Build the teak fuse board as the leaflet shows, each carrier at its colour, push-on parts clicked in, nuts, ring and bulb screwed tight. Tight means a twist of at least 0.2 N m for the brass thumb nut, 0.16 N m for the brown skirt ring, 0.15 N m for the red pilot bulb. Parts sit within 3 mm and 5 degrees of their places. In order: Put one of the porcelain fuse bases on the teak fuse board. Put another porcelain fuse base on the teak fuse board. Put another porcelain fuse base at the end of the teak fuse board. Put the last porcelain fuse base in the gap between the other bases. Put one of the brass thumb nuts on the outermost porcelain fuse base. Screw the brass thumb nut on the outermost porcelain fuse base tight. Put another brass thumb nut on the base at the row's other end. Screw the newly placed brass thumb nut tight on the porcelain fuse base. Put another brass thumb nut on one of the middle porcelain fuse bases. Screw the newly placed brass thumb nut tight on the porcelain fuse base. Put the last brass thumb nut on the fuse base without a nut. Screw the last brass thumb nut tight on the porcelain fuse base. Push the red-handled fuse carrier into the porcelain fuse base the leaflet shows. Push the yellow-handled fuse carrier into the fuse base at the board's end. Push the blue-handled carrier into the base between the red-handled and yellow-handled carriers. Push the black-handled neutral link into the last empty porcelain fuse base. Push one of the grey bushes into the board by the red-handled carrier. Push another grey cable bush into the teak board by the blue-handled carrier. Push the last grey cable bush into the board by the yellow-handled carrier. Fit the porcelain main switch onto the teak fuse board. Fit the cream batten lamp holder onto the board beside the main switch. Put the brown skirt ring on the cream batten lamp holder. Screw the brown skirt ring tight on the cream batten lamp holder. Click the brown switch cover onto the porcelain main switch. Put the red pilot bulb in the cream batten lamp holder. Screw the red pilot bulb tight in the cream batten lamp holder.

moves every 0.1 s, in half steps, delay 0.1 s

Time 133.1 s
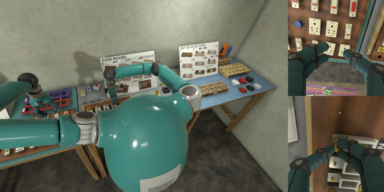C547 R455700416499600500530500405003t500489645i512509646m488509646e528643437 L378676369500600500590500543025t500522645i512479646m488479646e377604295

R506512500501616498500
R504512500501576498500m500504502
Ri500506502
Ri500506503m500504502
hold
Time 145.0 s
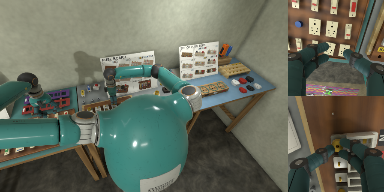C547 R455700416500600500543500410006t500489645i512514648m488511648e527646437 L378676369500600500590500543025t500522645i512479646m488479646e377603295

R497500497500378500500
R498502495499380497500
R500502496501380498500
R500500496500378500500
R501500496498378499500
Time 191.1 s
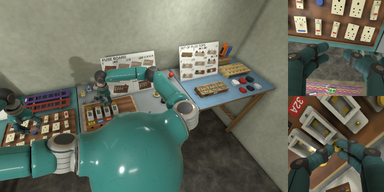C547 R443700410499600500410499544003t500489646i512509646m488510646e518636414 L367676344500600500590500543025t500522645i512479646m488479646e366603270

R500510496498618499500
R500510496498622499500i500502501
R497510497498626499500i500503501
R497510497500626500500e497520497
R498510499499626502500e499520497
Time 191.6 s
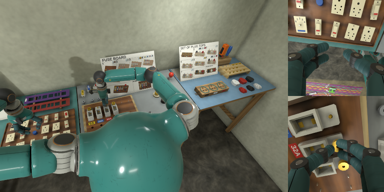C547 R442700409500600500496500600003t500489646i512508646m488510646e517637413 L367676344500600500590500543025t500522645i512479646m488479646e366604270

R498510499499624502500i500503502
R497510501500624500500i500503502
R497510501500624500500
R497510501499624502500i500504502m500501502
R499512502499624502500i500505502
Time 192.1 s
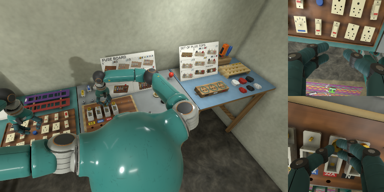C547 R441700410500600501593500537003t500489646i512509646m488510646e516639413 L367676344500600500590500543025t500522645i512479646m488479646e366604270

R500512504499624502500
R500512504499624502500
R502512505500624500500i500505502m500502502
R503512503500624500500e503522497
R503512503500624500500
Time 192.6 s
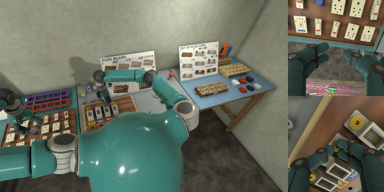C547 R442700411500600500581500441003t500489646i512509646m488509646e516641412 L367676344500600500590500543025t500522645i512479646m488479646e366604270

R505512504500624500500i500505502
R506512502502626501500i500506502m500503502
R506514500502624501500
R506514500500624500500
R506514500501616498500m500504502
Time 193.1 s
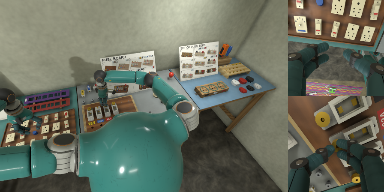C547 R442700411499600500472500404003t500489646i512509646m488509646e518645412 L367676344500600500590500543025t500522645i512479646m488479646e366603270

R506514500501574498500
Ri500507502
R504514501499508497500m500504502
hold
hold
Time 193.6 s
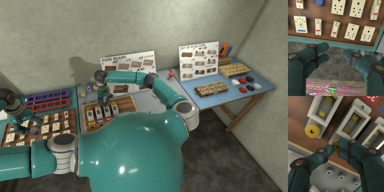C547 R443700411500600500442500418004t500489646i512510646m488510647e518646412 L367676344500600500590500543025t500522645i512479646m488479646e366603270

R503504499
R503496499501494498500
R500496500500452500500
R497498501500406500500i500500501m500502500
R496498500501384498500i500496499m500498499
R496500500501380498500i500495499
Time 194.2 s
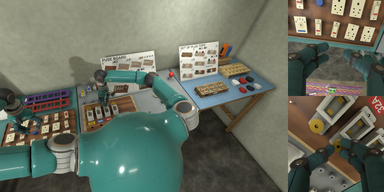C547 R443700411500600500474500403008t500489646i512516648m488513648e518645412 L367676344500600500590500543025t500522645i512479646m488479646e366603270

R496502499498378499500i500496498m500498499
R496500499498378499500e496496499
R496500499500378500500
R497502497500378500500
R498502495501378498500
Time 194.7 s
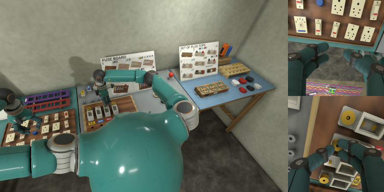C547 R442699411500600500582501443004t500489646i512510646m488510647e517641412 L367676344500600500590500543025t500522645i512479646m488479646e366603270

R500500496499378497500
R500500496498378499500
R501502496500378500500
R502502494500378500500
R503500497498378499500
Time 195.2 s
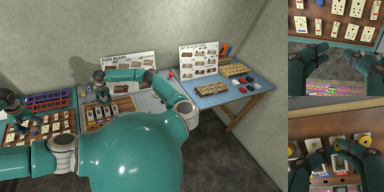C547 R442700410500600501587500549004t500489646i512510646m488510647e517638413 L367676344500600500590500543025t500522645i512479646m488479646e366603270

R503500497498378499500
R503502497500378500500
R504502500501378498500
R504500500501380498500
R504500501498378499500
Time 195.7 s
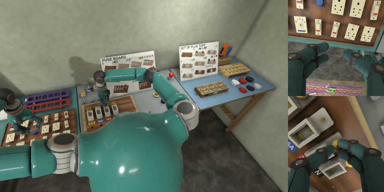C547 R442700409500600500505500600004t500489646i512510646m488510647e517637413 L367676344500600500590500543025t500522645i512479646m488479646e366603270

R505500504498378499500
R505500504500378500500
R503502503500388500500
R502510501501428498500
R500516500501482498500e498516499
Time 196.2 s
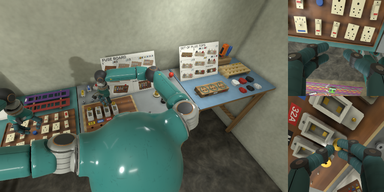C547 R444700410499600500413500549004t500489646i512510646m488510647e519635414 L367676344500600500590500543025t500522645i512479646m488479646e366603270

R499512497500544500500
R500510496498594499500
R498510495498618499500
R497510497500624500500i500502502
R497510497499624502500
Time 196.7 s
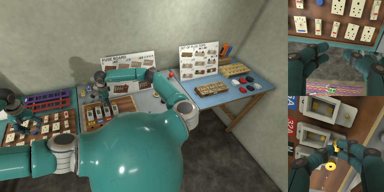C547 R443701410500600500443500582003t500489646i512509645m488510646e518637413 L367676344500600500590500543025t500522645i512479646m488479646e366604270

R497508497499624502500
R496510499500624500500i500504502m500501502
R497510501500624500500
R497510501499626502500
R497510501499624502500i500505502
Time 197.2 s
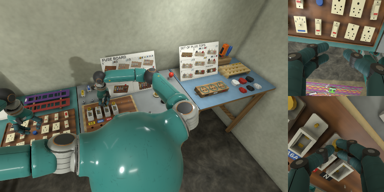C547 R442701409500600501549499587002t500489646i512508646m488509646e517639413 L367676344500600500590500543025t500522645i512479646m488479646e366604270

R497510501499624502500m500502502
R499510504499624502500i500505502e500522496
R500512504500626500500i500505502
R500512504500626500500i500505502m500502502
R503512503500624500500m500503502
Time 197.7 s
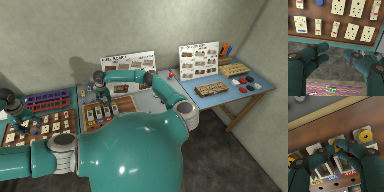C547 R441701410500600501600500494003t500489646i512509647m488509646e516642412 L367676344500600500590500543025t500522645i512479646m488479646e366603270

R503512503499624502500i500505502
R505512504500626500500
R506512502500624500500i500506502
R506512502502624501500m500504502
R506512500502624501500
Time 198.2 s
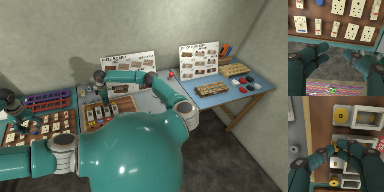C547 R442701411500600500527500404003t500489646i512509646m488509646e517645412 L367676344500600500590500543025t500522645i512479646m488479646e366603270

R506512500501624498500i500506502
R507512498499616497500e501526496
R504512500500576500500i500506502m500504502
hold
R504512501501506498500i500506502
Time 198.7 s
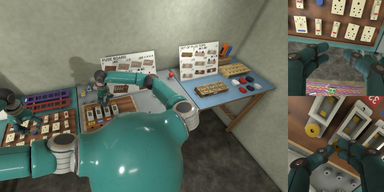C547 R443700411499600500444499417003t500489646i512510646m488510647e518648412 L367676344500600500590500543025t500522645i512479646m488479646e366604270

hold
R503512499
R503504499
R503498499501494498500
R500496500501452498500m500503501
R496498500499406497500i500502501
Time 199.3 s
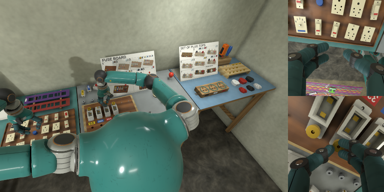C547 R443700411500600500448500415007t500489646i512514648m488512648e518647412 L367676344500600500590500543025t500522645i512479646m488479646e366604270

R494498500498384499500i500497499m500499499
R494500500498380499500i500495499m500497499
R496502499500378500500m500497499
R496502499500378500500i500497499
R499500497500380500500
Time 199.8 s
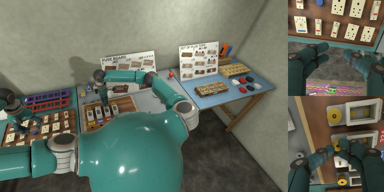C547 R442700411500600500540500408005t500489646i512511647m488511647e517644412 L367676344500600500590500543025t500522645i512479646m488479646e366603270

R497500497498380499500
R497502497499380497500
R500502496500378500500
R500500496500376500500
R501500496500378500500
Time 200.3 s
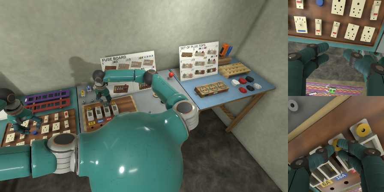C547 R441700410500600500600500495004t500489646i512510647m488510647e516640412 L367676344500600500590500543025t500522645i512479646m488479646e366603270

R501500496498380499500e502500501
R503502497498378499500
R503502497501378498500
R505500498500378500500
R505500498498378499500
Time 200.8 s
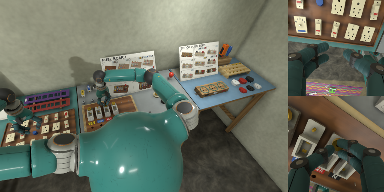C547 R442700409500600500548500588004t500489646i512510647m488510647e517639413 L367676344500600500590500543025t500522645i512479646m488479646e366603270

R504500500498378499500
R504500501500378500500
R505502504500380500500
R503500503501378498500
R501502503501388498500
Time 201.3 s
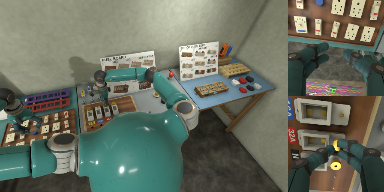C547 R443700410500600500433500574004t500489646i512510647m488510647e518636414 L367676344500600500590500543025t500522645i512479646m488479646e366603270

R501508503500428500500
R502516501498480499500
R501512498500544500500
R500510496500596500500
R500510496500618500500
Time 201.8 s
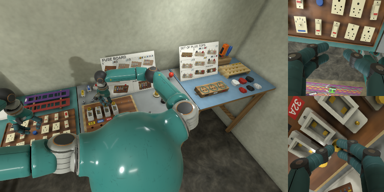C547 R443701410499600500414499551003t500489646i512509646m488510646e518637414 L367676344500600500590500543025t500522645i512479646m488479646e366603270

R500510496498622499500i500502501e497520497
R499510497498624499500
R497510497498626499500i500503501
R498510499500624500500
R498510499499624502500m500501501
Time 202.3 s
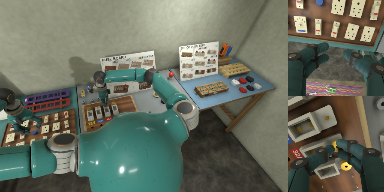C547 R442701409500600500507500600003t500489646i512508646m488510646e517639413 L367676344500600500590500543025t500522645i512479646m488479646e366604270

R498510499499624502500
R497510501500624500500i500504502
R497510501500624500500
R499510502499624502500i500504502m500502502
R501510503499624502500i500504502
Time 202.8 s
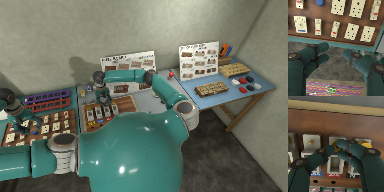C547 R441701410500600501593500537003t500489646i512509646m488510646e516641412 L367676344500600500590500543025t500522645i512479646m488479646e366604270

R501512503500624500500i500505502e501522496
R501512503500626500500e500524496
R503512503500624500500e503522497
R503512503500622500500
R505512504500626500500m500503502
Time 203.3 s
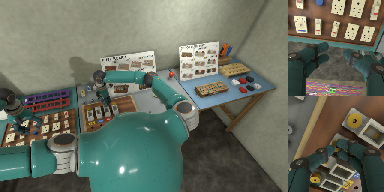C547 R442701411500600500566500425003t500489646i512509646m488509646e517645412 L367676344500600500590500543025t500522645i512479646m488479646e366604270

R506512502502624501500i500506502
R506512500502624501500
R506512500500624500500m500503502
R507512498500618500500
R504512500501576498500i500506503
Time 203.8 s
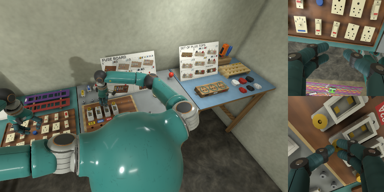C547 R443701411499600500462499408003t500489646i512509646m488510646e518648412 L367676344500600500590500543025t500522645i512479646m488479646e366604270

Rm500503502
R503512499499508497500i500506503
hold
Rm500503502
hold
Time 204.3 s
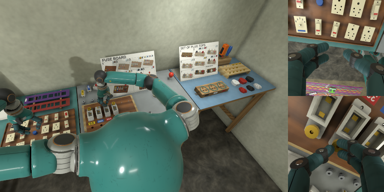C547 R443701411500600500442500418003t500489646i512509647m488510647e518649411 L367676344500600500590500543025t500522645i512479646m488479646e366604270

R504504500i500507502
R502498501501492498500
R500496500501452498500i500506502
R498498499500406500500
R496500500498384499500i500497499m500500499e498490499
R494500500498380499500i500495498m500498498
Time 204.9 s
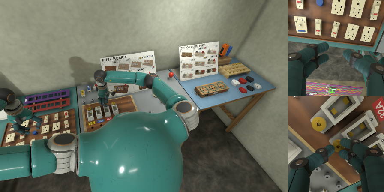C547 R443700411500600500496500400008t500489646i512515649m488512648e517646412 L367676344500600500590500543025t500522645i512479646m488479646e366603270

R494500498500380500500i500495498
R496500499500378500500i500497499
R497500497501378498500
R499502497501378498500
R498502495498378499500
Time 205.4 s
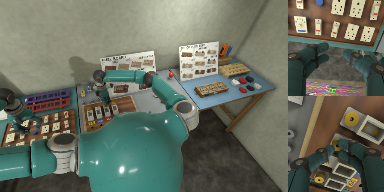C547 R442700411500600501582500443004t500489646i512511647m488510646e517643412 L367676344500600500590500543025t500522645i512479646m488479646e366603270

R500500496498378499500
R501500498500378500500
R501502496500378500500
R501502496498378499500
R501500496499378497500e502498501
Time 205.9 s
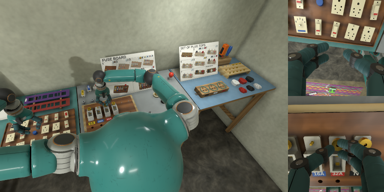C547 R442700410500600500587500549004t500489646i512510647m488510646e517640413 L367676344500600500590500543025t500522645i512479646m488479646e366603270

R503500497500378500500
R505502498500378500500
R504500500500378500500
R504500500499378497500
R504500501499378497500
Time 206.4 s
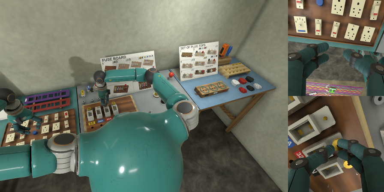C547 R443700409500600500482500598004t500489646i512510647m488510646e518638413 L367676344500600500590500543025t500522645i512479646m488479646e366603270

R503500503500378500500
R505502504500378500500
R505502504498386499500
R502508501498428499500
R500514500500482500500
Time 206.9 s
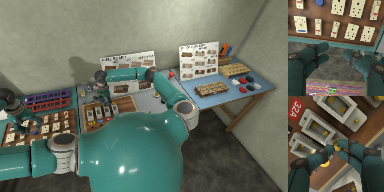C547 R444701410500600499409500541004t500489646i512510647m488510646e519637414 L367676344500600500590500543025t500522645i512479646m488479646e366603270

R499514497500544500500
R498510495500594500500
R498510495500620500500e495518496
R497510497500624500500m500500501
R499510497498624499500i500503502
